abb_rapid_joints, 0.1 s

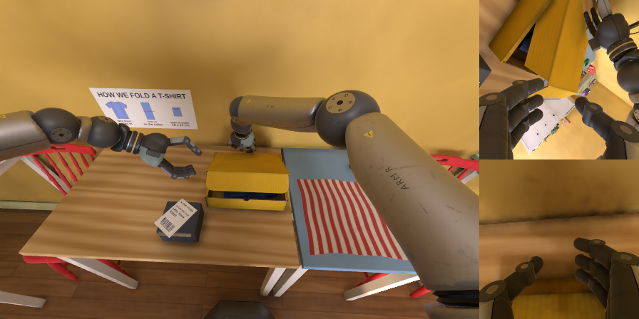R joints 98 -5 -125 54 -51 2 -113, 752 13 77, 47 0 -88, -1 -100 -1, 40, tips 0 -30 145, 23 27 147, 0 28 146, -23 28 146. L joints 115 70 -123 116 -27 29 -80, 516 159 226, 16 -80 -57, 57 -40 72, 40, tips 0 30 145, 23 -28 146, 0 -28 147, -23 -28 147. Torso joints 685. Base. Head 2 46. Camera 135 5 632, 69 2 -72, 3 -100 0
T_ROB_R: MoveAbsJ [97.8,-5.5,-125.3,53.8,-51.5,1.7,-113.2], vmax, fine, tool0;
T_ROB_R: g_MoveTo 40.4;
T_ROB_R: Set_thumb [0.0,-30.0,145.0];
T_ROB_R: Set_index [23.0,27.4,146.8];
T_ROB_R: Set_middle [0.0,28.1,146.1];
T_ROB_R: Set_ring [-23.0,28.0,146.4];
T_ROB_L: MoveAbsJ [115.4,69.7,-123.1,116.3,-26.8,29.4,-79.5], vmax, fine, tool0;
T_ROB_L: g_MoveTo 40.4;
T_ROB_L: Set_thumb [0.0,29.8,145.1];
T_ROB_L: Set_index [23.0,-27.7,146.5];
T_ROB_L: Set_middle [0.0,-28.3,146.5];
T_ROB_L: Set_ring [-23.0,-28.3,146.5];
Set_torso [684.6];
Set_base [0.0,0.0,0.0];
Set_head [1.7,45.9];

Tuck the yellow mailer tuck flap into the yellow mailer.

T_ROB_R: MoveAbsJ [97.7,-5.4,-125.3,54.0,-51.3,1.5,-113.1], vmax, fine, tool0;
T_ROB_R: g_MoveTo 40.9;
T_ROB_R: Set_thumb [0.0,-30.2,145.0];
T_ROB_R: Set_index [23.0,27.7,146.9];
T_ROB_R: Set_middle [0.0,28.4,146.2];
T_ROB_R: Set_ring [-23.0,27.8,146.4];
T_ROB_L: MoveAbsJ [117.3,71.3,-121.5,124.0,-30.8,18.3,-72.2], vmax, fine, tool0;
T_ROB_L: g_MoveTo 39.9;
T_ROB_L: Set_thumb [0.0,30.3,145.1];
T_ROB_L: Set_index [23.0,-27.3,146.4];
T_ROB_L: Set_middle [0.0,-27.2,146.5];
T_ROB_L: Set_ring [-23.0,-28.2,146.5];
Set_head [1.6,46.0];
